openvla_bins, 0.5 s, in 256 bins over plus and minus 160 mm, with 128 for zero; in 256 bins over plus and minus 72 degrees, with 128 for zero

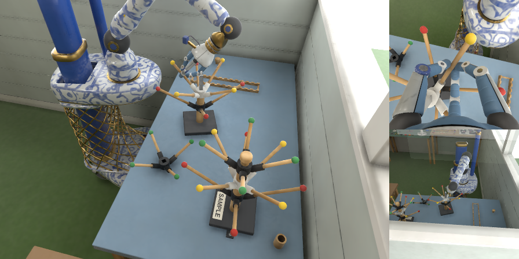R -41 -221 1058, -66 50 55, 38 -41 83, 7, tips 0 -16 147, 6 7 146, -7 7 145. Base. Camera 819, 1 -70 -71

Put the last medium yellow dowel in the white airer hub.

138 121 120 127 129 129 27 128 124 128 133 130 128 124 130 128 128 128 128
